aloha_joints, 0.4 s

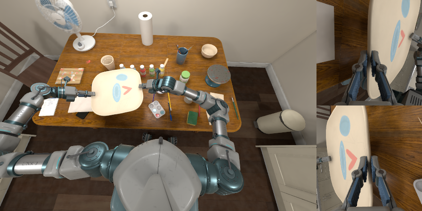R joints 74 17 -68 107 -116 58 80, 474 170 168, 21 76 -62, 17 -65 -74, 7. L joints 70 106 -72 103 -35 65 1, 379 474 163, 34 -69 -64, 18 -62 76, 7. Torso joints 253. Base. Camera 121 26 779, 36 3 -93, 12 -99 1
[1.217, 1.851, -1.263, 1.806, -0.609, 1.126, 0.022, 0.07, 1.291, 0.291, -1.188, 1.875, -2.030, 1.006, 1.397, 0.07, 0.253, 0.000, 0.000, 0.000]

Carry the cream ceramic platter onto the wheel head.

[1.214, 1.859, -1.236, 1.847, -0.643, 1.104, 0.074, 0.00, 1.296, 0.308, -1.183, 1.887, -2.000, 1.006, 1.364, 0.00, 0.253, 0.021, -0.084, -0.063]
